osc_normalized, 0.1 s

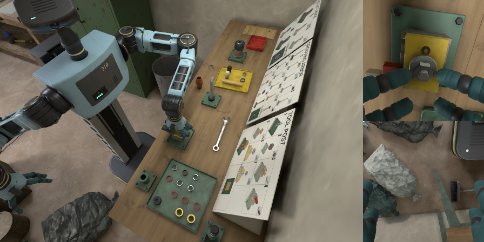R 123 -482 1017, 0 0 -100, 0 100 0, 112, tips 19 -66 131, 19 66 131, -19 66 131, -19 -66 131. L 430 58 933, 0 0 -100, 97 23 0, 22, tips 19 19 109, 19 -19 109, -19 -19 109, -19 19 109. Base. Camera 763 -299 1741, -36 43 -83, 84 54 -9

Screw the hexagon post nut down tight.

[0.000, 0.000, 0.000, 0.000, 0.000, 0.000, -1.00, 0.000, 0.000, 0.000, 0.000, 0.000, 0.000, 0.000, 0.000, 0.000, 0.000, 0.000, 0.000, 0.019, 0.016, 0.000, 0.000, 0.003, 0.338, 0.62, 0.000, -0.009, -0.003, 0.000, 0.006, 0.000, 0.000, 0.000, 0.000, 0.000, 0.000, 0.000, 0.000, 0.000, 0.000]
